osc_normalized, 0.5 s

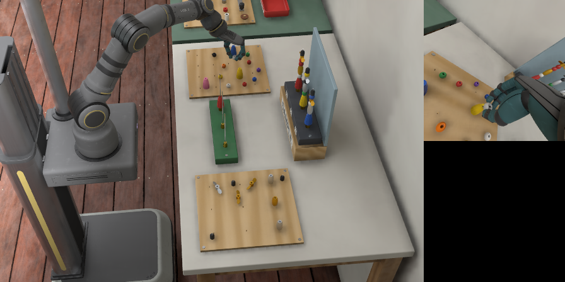R 526 274 86, 0 0 -100, 95 -32 0, 10, tips 13 26 104, 20 50 105, 5 47 105. Base. Camera 360 -1191 1286, 3 67 -74, 100 -8 -3

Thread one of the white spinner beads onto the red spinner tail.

[-0.204, -0.562, 0.440, -0.002, 0.005, 0.260, 0.84, 0.000, 0.000, 0.000, 0.000, 0.000, 0.000, 0.000, 0.000, 0.000, 0.000, 0.000, 0.000]
